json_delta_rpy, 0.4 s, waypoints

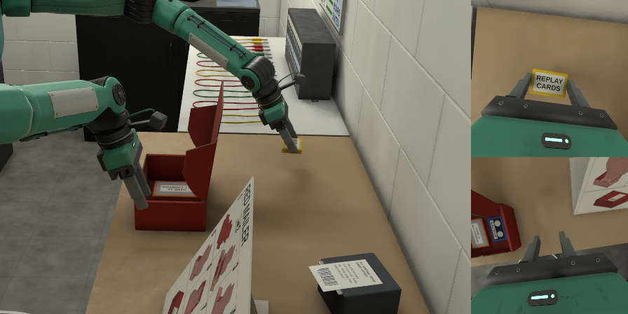R 509 -264 163, 34 -1 -94, -2 -100 1, 40. L 855 199 75, 50 -5 -87, -11 -99 -1, 74. Base. Camera 631 -1336 773, 4 90 -44, 100 -3 4

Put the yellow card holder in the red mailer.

{"right": {"position": {"x": 0.2, "y": 0.2, "z": -0.2}, "rotation": {"roll": -0.1, "pitch": 0.0, "yaw": 0.0}}, "left": {"position": {"x": 0.9, "y": 0.7, "z": 150.2}, "grip": 0.65}}
